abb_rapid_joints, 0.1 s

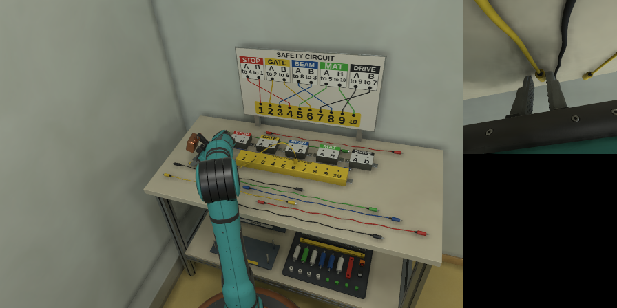R joints -27 8 115 61 54 -105, 596 447 19, -7 76 -65, -100 -9 0, 20. Base. Camera -440 -353 1150, 66 38 -66, 39 -91 -14
MoveAbsJ [-26.7,7.8,114.6,61.0,54.1,-105.0], vmax, fine, tool0;
g_MoveTo 19.6;
Set_base [0.0,0.0,0.0];

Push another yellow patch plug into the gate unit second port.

MoveAbsJ [-26.6,8.2,114.6,61.2,54.1,-105.4], vmax, fine, tool0;
Set_base [0.2,0.0,0.0];
